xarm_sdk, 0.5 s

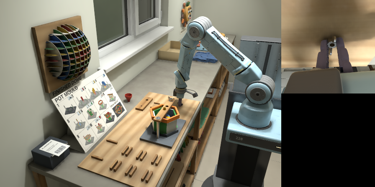R -77 -417 24, 0 -1 -100, -99 -17 0, 15. Base. Camera 1232 -65 784, -80 -38 -45, -42 91 -2
arm.set_servo_cartesian([-76.5, -417.3, 24.1, -180.0, -0.3, -80.4])
arm.set_gripper_position(172)
base.move(0.0, 0.0, 0.0)

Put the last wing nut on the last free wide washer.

arm.set_servo_cartesian([-36.9, -417.3, 72.7, -180.1, 0.1, -69.5])
arm.set_gripper_position(2)
base.move(-0.1, 0.0, 0.0)
